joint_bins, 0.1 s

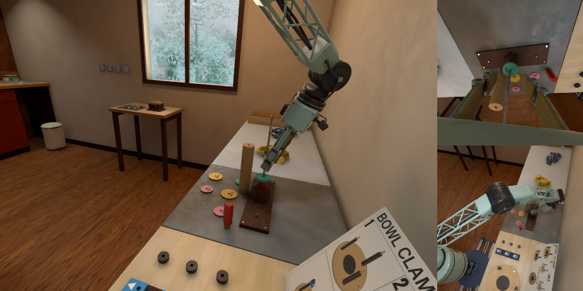R joints 49 65 61 20 67 -133, 737 -644 196, 11 35 -93, -96 26 -1, 74. Torso joints 288. Base. Camera 1 -654 516, 90 26 -36, 30 -95 5

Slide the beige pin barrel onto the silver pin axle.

122 119 139 118 119 130 107 128 128 128 128
